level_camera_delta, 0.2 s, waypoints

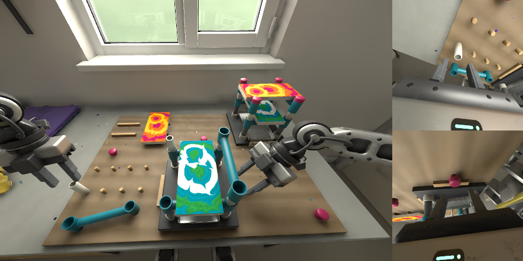R 147 388 169, -55 82 -17, 29 0 -96, 50. L -360 347 159, 7 98 -20, 96 -1 29, 44. Base. Head -2 45. Camera 464, 0 71 71, 100 0 0

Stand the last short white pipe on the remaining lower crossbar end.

L500503500500500500500 B500500500
